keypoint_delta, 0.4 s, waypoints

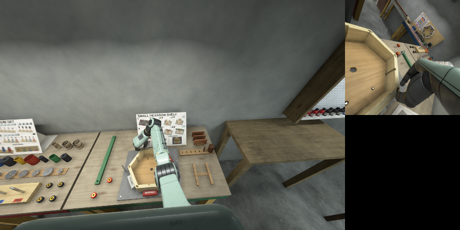R -239 788 491, -11 98 16, -86 -1 -51, 9, tips 19 36 148, 21 76 150, 8 52 83, -13 48 77. Base. Head 86 42. Camera 902, 0 67 74, 100 0 0

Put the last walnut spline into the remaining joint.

R502498500507499504495499497t500495500i499505500m500500504r500500503 B500500500 E500500
